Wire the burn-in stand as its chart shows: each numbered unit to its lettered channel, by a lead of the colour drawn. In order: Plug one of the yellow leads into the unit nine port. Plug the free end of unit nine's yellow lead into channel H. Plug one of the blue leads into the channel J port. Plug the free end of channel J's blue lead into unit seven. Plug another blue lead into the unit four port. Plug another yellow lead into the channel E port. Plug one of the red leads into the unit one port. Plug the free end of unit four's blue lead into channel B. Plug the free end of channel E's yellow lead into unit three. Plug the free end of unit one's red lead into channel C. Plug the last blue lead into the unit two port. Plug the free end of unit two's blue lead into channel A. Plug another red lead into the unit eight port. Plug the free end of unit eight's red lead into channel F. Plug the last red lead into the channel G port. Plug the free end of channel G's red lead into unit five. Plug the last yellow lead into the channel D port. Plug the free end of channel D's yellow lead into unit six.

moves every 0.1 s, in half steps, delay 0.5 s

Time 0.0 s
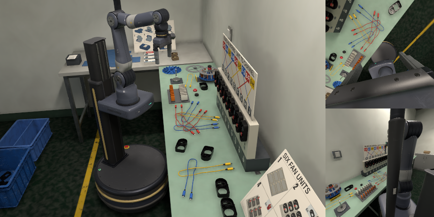C530 R495640629500600500445500417110e431593682

hold
B501498500
B504492500
R499500498 B509484500
B513476500
B517469500
B520463500
B523457500
B525452499
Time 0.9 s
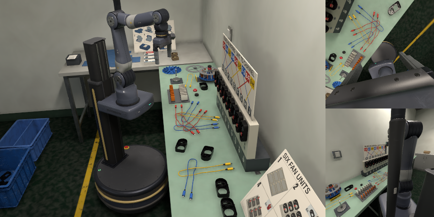C530 R494640627500600500445500417110e431593680

B529447499
B531444500
B531442500
B532440499
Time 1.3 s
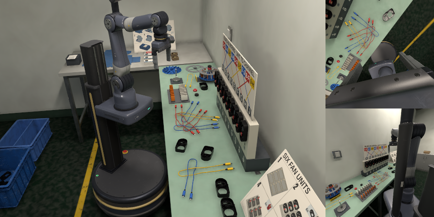C530 R493640610500600500445500417110e429593665

B533438499
B533440500
B532442500
B530444500
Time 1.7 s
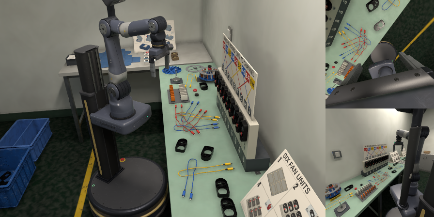C530 R490640583500600500444500417110e427593640

B527449500
B526452499
B523458499
B519465500
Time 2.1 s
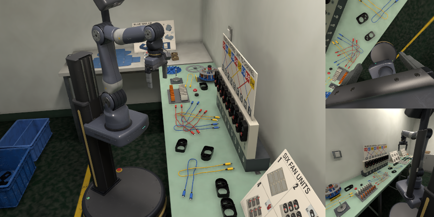C530 R487640553500600500444500417110e424593610

B516471500
B512478500
B507486500
B503494500
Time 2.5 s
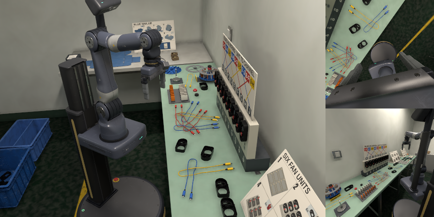C530 R485640527500600500444500417110e421593583

hold
hold
hold
hold
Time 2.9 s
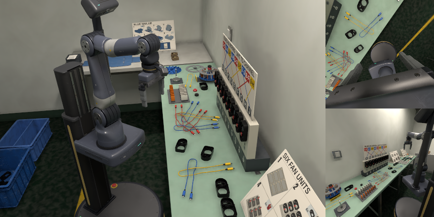C530 R483640514500600500444500417110e420593568

R499502498
R500512500e500512500
R498526501e500528500
R498538501e500540500
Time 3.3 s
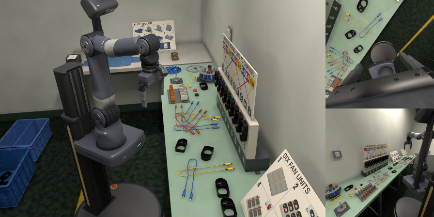C530 R483640513500600500444500417110e420593567

R499550498e500542500
R499550498e500540500
R498544501e500540500
R500538500e500540500
R500536500e500540500
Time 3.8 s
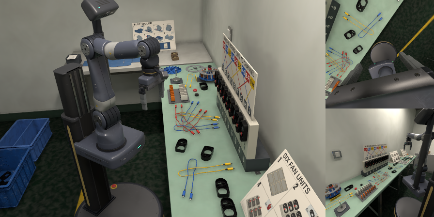C530 R483644514500600500444500417110e420596567

R499540498e500542500
R499540498e500542500
R500538500e500542500
R498530501e500542500
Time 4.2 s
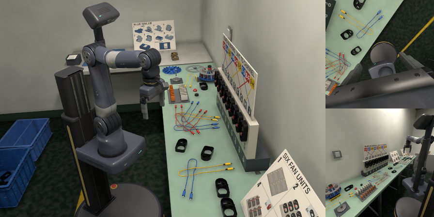C530 R483655514500600500444500417110e419605567

R498518501e500530500
hold
hold
hold
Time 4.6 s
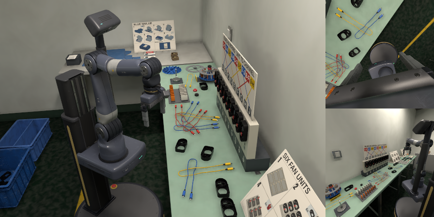C530 R483664513500600500444500417110e420615567

hold
hold
R515512499498496496460
R535526498495492491460
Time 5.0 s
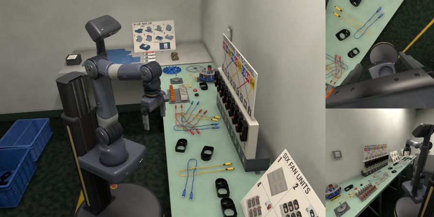C530 R483667514500600500444500417110e420621567

R556540496492486488460
R574550496490480485460
R587556498490478480460
R593556497490478476460
R595556496490476476460
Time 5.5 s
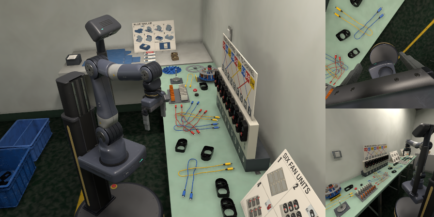C530 R485668513502600499445500416107e420621567

R593552497493476477461
R596552498494476474500
R597552500494476474500
R594552499494476476500
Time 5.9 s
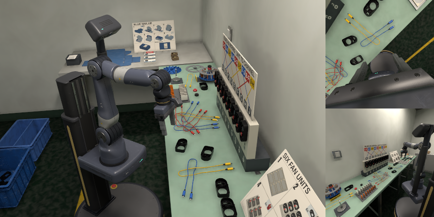C530 R500678513513599494457500410071e424621564

R594552499496476475500
R594552499498476474500
R592552500498478474500
R586560501499478476500
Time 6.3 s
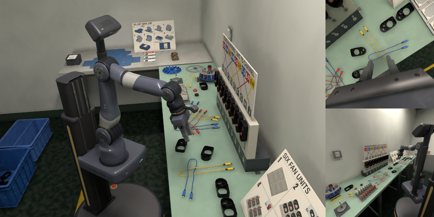C530 R521690512531595492474500404035e432622559

R575568502500480478500
R564570501500484482500
R547562500500488487500
R531546500501492488500
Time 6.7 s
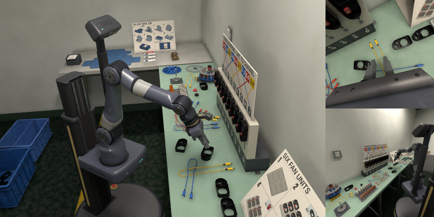C530 R542702512548587496492500400023e444625553

R517530498501496493500
R506514499
R503506501499498498500
hold
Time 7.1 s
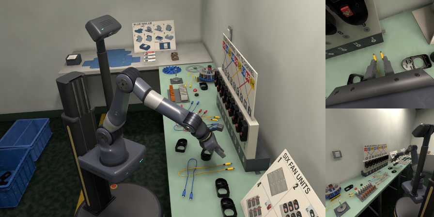C530 R559716512561579504506500400023e458632546

hold
hold
hold
hold
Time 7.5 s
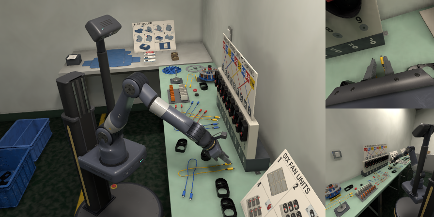C530 R565724512565576506510500401023e464636543

R496496500
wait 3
R504514498
R508532498
R508546498
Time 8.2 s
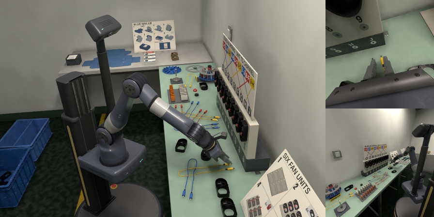C530 R565724512565576507511500401023e464636543

R505548497501502497500
R502538499
R498524501
R498508501
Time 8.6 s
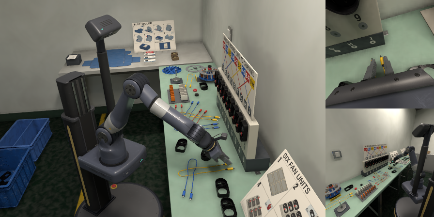C530 R565726512565576507511499401023e464637543

hold
hold
R497500499500500500477
hold
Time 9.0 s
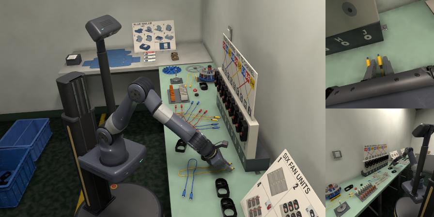C530 R567736512566575506510500400023e469641540

hold
hold
hold
hold
hold
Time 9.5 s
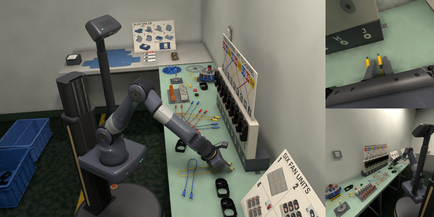C530 R567736512566575506510500401019e470641540

hold
R498480501
R498458501
R499430503
R499412503
R498398505500502500500
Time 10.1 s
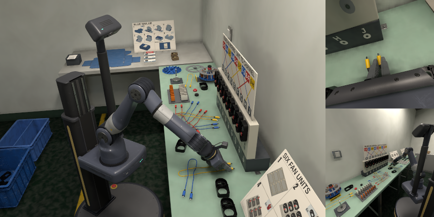C530 R567736512566575506510500400010e470641540

R498400510500504500500
R499418516500508500500
R503444519499508498500
R517484516
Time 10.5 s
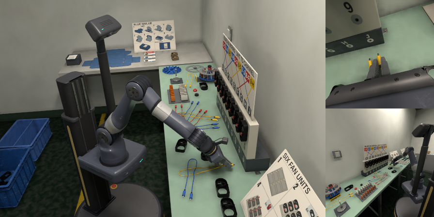C530 R566728512566575506510500401010e466638542

R530514507502502499500
R532524502
R523516502
R513508500
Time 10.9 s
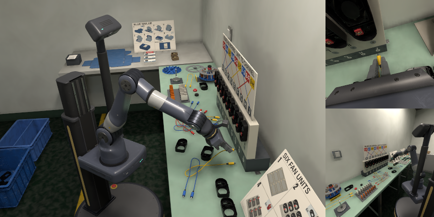C530 R566708514566575504506500400010e459632547

R504504500
R502500499
hold
hold
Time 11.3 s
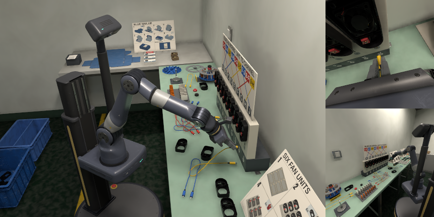C530 R572709516566575503504500400010e462634547

hold
hold
hold
hold
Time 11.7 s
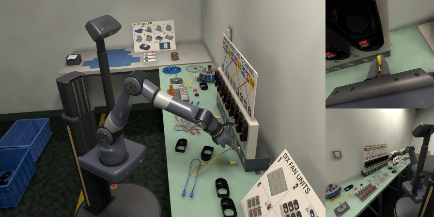C530 R574710516566575503504500400010e464635547

R503498501498500501500
R507498501
R512498501
R512498501
R513498503
R514500502
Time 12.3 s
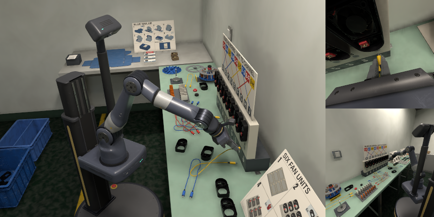C530 R574710516566575503504500400010e464635547

R516500501
R518500500
R516500501
hold
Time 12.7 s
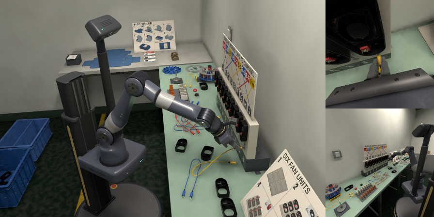C530 R577710516566575502504499400010e466636547

hold
R504498500
R500498500500500496513
hold
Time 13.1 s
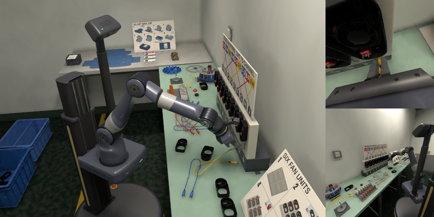C530 R579710517565576503504500400010e468638546

hold
R497500499500500500500
R495498498
R484486499
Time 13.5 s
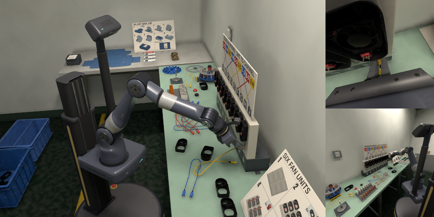C530 R579710517565576502504500400010e468638546

R470474499
R455464500500504500500
R450468503500508500500
R468498512500520500500
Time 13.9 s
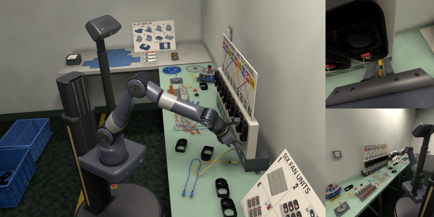C530 R580710517566575502504499400023e468638547

R491532518501530502500
R503546523501532502500
R503548523500532500500
R501554520499526498500
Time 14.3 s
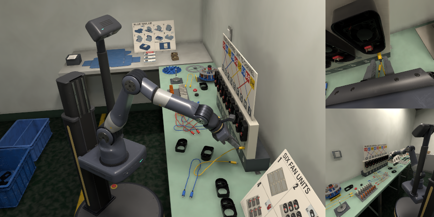C530 R573704517566575501502499400023e463634548

R501558515499520498500
R498548510500512500500
R498534505501506502500
R498516501
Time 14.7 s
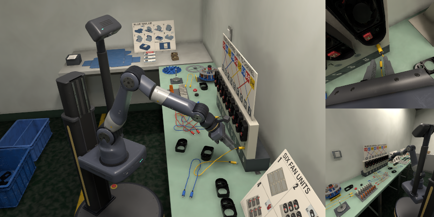C530 R571711521565575487481500402023e460632552

R497506499
hold
hold
R497498499500502500500
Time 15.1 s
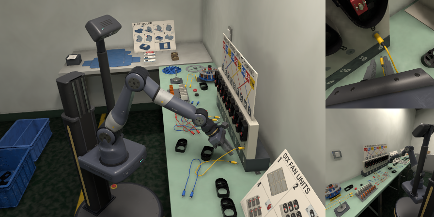C530 R571722524563575478468499405023e465634555

hold
hold
R505516497502504499500
R511534495502508499500
R512546496500510500500
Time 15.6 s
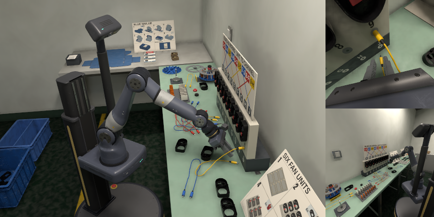C530 R571724524562575478468499405023e466635555

R510548497500508500500
R505540497500504500500
R499524498
R496510500
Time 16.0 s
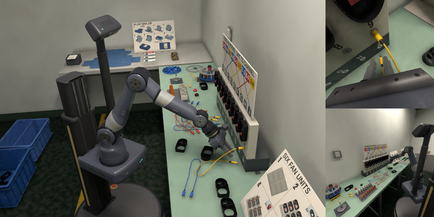C530 R572725523562575477466500406023e467635555

R497502499
hold
R497502499500500500477
hold
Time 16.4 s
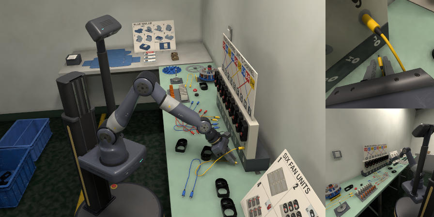C530 R574735522560575474461500408023e474640554

hold
hold
hold
hold
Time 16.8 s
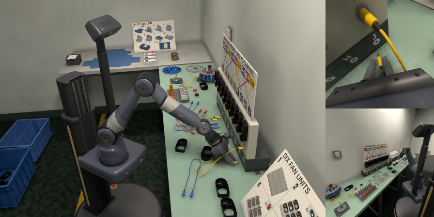C530 R574736522561575474460500408023e475641554

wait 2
R497484499
R498464501
R495440507500492500500
R488432515500482500500
R481448521500474500500
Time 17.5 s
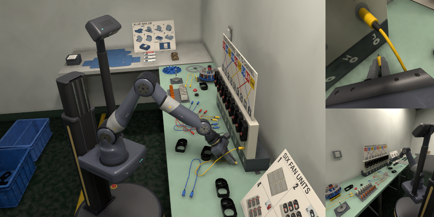C530 R574736522561575474460500408011e474641554

R480470526500468500500
R479482529500466500500
R478488531500466500500
R485498528502470499500
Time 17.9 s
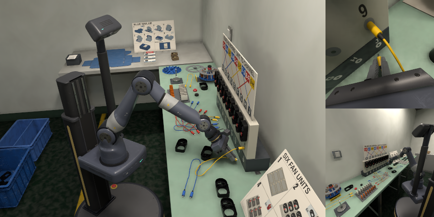C530 R574731523561575474461500408011e471638555

R495508525502472499500
R513518516499482498500
R528526506
R528526502
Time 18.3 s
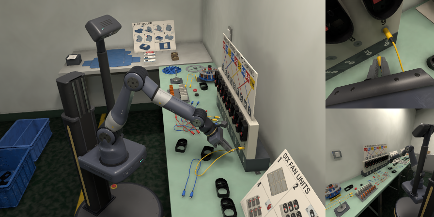C530 R570722529565575489485499401011e463633555

R518518500
R509508500
R503504501
R500500500
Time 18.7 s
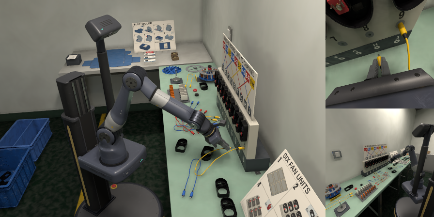C530 R569723534567575502504500400011e463633554

hold
hold
R503498501501500502500
R509500500
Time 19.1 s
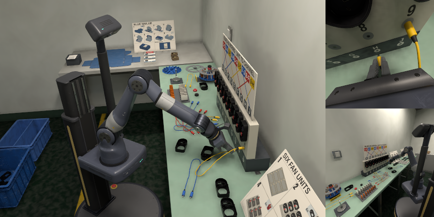C530 R574728534567575502504500400011e469637553

R512500501
R512498501
R512498501
R513500500
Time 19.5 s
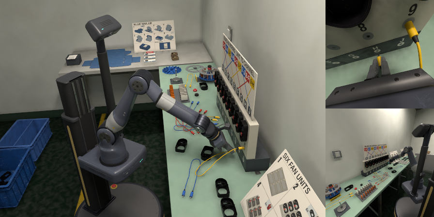C530 R574728534566575502504500400011e469637553

R516500501
R518500500
R518500500
R513500500
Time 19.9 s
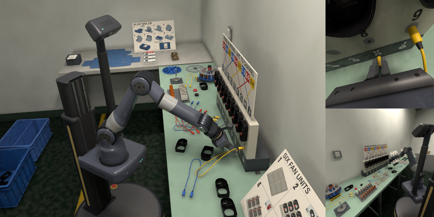C530 R577728535566575502504500400011e471638553

hold
hold
R504500500
R500500500499500498512
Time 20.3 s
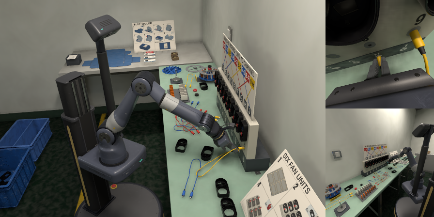C530 R579728535565576503504500400011e472639552

hold
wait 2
R495494498
R484480499
R471462497
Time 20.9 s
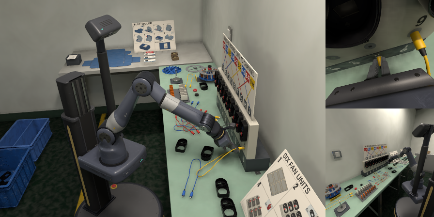C530 R579728535565576502504500400014e472639553

R457440491502506499500
R449422483500514500500
R450410467500528500500
R453412452500542500500
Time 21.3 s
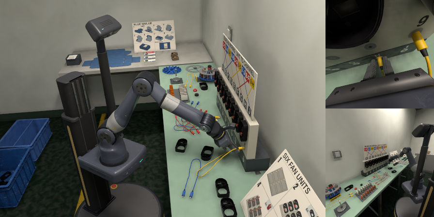C530 R580728535566576502504500400023e472639553

R452430441500552500500
R448452434500558500500
R446474433500560500500
R444492434498560501500
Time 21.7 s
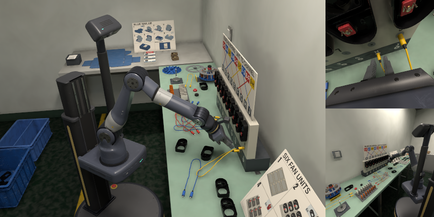C530 R571716533566575499499500400023e462632555

R444498434498560501500
R441500433500560500500
R442500435500560500500
R440500436498560501500
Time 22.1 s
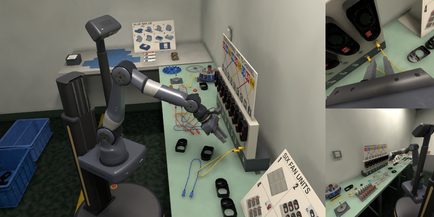C530 R560701521561575476463500407023e450626558

R439500437498560501500
R440500439498560501500
R439508441498560501500
R440520443500558500500
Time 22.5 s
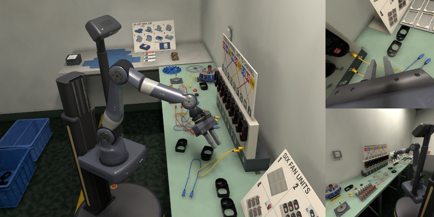C530 R548700507545575452426501432023e447626558

R440544445500556500500
R444566448498554501500
R455580460498544501500
R466578473500532500500
